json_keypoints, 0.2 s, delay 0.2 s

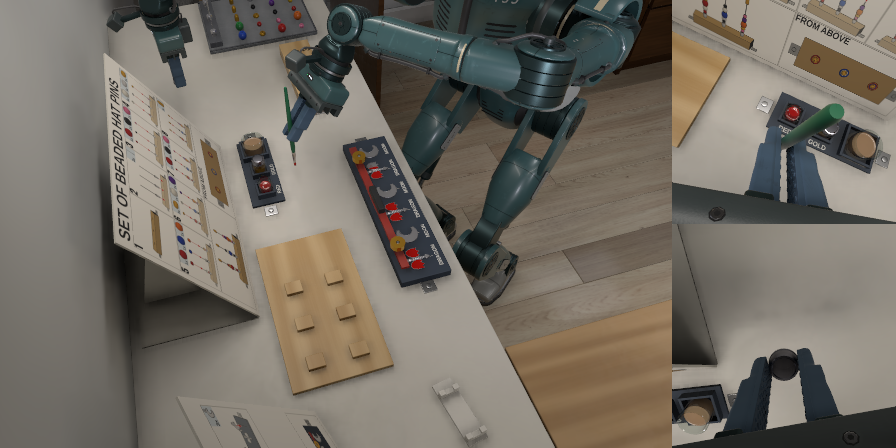R 564 -390 119, 1 0 -100, -41 -91 0, 24. L 540 -73 146, 56 -16 -81, -29 -96 0, 7. Base. Camera 1025 535 843, -43 -45 -78, -70 72 -3
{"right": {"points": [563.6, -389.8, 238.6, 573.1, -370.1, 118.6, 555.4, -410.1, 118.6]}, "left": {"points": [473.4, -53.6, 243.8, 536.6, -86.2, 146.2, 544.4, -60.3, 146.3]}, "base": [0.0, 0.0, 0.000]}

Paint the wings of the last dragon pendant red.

{"right": {"points": [563.5, -390.0, 238.3, 571.7, -373.2, 118.3, 556.5, -407.4, 118.3]}, "left": {"points": [533.5, -66.3, 222.9, 584.8, -116.1, 126.0, 596.7, -99.5, 126.0]}, "base": [0.0, 0.2, 0.000]}
